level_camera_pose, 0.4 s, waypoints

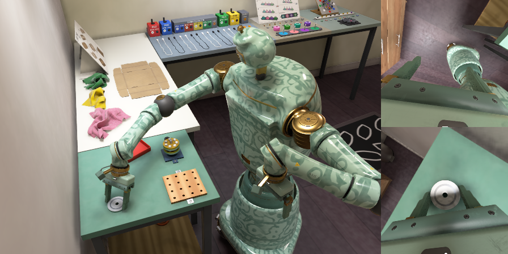R -314 908 776, -19 91 -37, -89 0 45, 69. L 232 788 662, 7 100 4, -50 0 87, 110. Base. Camera 924, -2 59 81, 100 4 0
R421727444481591463411500545069 L558697416507600504450500587110 B500500500

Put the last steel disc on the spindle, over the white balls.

R432702458493591460402500518063
